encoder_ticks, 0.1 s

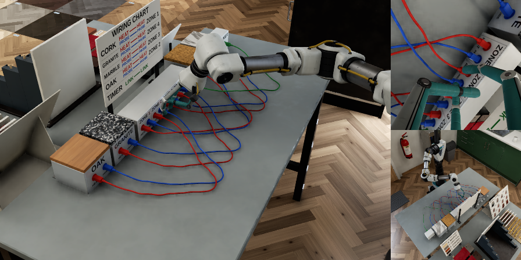R joints 71 53 -67 100 56 -78 49, 738 -331 80, 48 -4 -87, 87 -6 49, 39, tips 0 38 172, 17 10 200, -17 10 199. Torso joints 331. Base. Camera 246 740 936, 28 -73 -62, -93 -36 0
2858,2651,1282,3189,2685,1163,2608,39,0,38,172,17,10,200,-17,10,199,331,0,0,2048

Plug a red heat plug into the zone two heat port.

2886,2687,1308,3274,2729,1088,2642,39,0,37,172,17,10,200,-17,10,199,331,0,0,2048
